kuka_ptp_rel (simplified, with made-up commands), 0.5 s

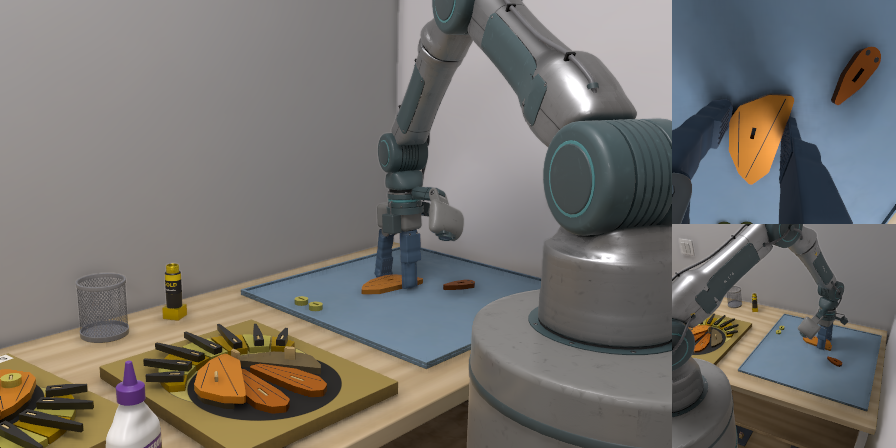R joints 11 54 86 -2 45 -108, 622 -121 19, -9 -1 -100, -99 -14 9, 62. Torso joints 281. Base. Camera -544 663 472, 86 -46 -24, -47 -88 0

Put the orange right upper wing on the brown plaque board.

PTP_REL {A1 -2.85, A2 -5.92, A3 8.15, A4 0.94, A5 -1.99, A6 7.08}
GRIP(53.6)
